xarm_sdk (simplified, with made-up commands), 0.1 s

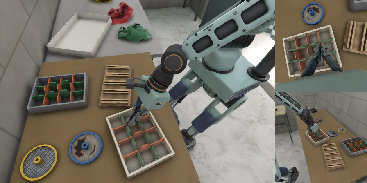R 516 86 55, 45 0 -90, -3 -100 -1, 3. Camera 627 326 569, -29 -54 -79, -90 44 3
arm.set_servo_cartesian([515.7, 85.5, 55.0, -179.4, -26.4, -1.7])
arm.set_gripper_position(17)

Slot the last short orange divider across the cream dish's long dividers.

arm.set_servo_cartesian([513.9, 86.1, 48.0, -179.5, -26.0, -1.6])
arm.set_gripper_position(0)
